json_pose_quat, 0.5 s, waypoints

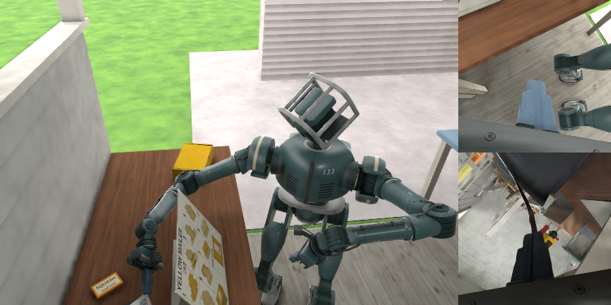R 675 -385 905, 83 49 -27, -46 32 -83, 0. L 408 11 918, -16 -54 -83, -97 25 2, 0. Base. Camera 1183 79 1839, -78 -30 -56, -35 94 0
{"right": {"position": [0.675, -0.385, 0.905], "rotation": [0.585, -0.564, 0.564, -0.147], "gripper": 0.000}, "left": {"position": [0.408, 0.011, 0.918], "rotation": [0.238, 0.586, -0.755, 0.172], "gripper": 0.000}, "base": [0.000, 0.000, 0.000]}

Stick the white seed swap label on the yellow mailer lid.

{"right": {"position": [0.677, -0.396, 0.921], "rotation": [0.585, -0.564, 0.564, -0.146]}, "left": {"position": [0.404, 0.011, 0.925]}}
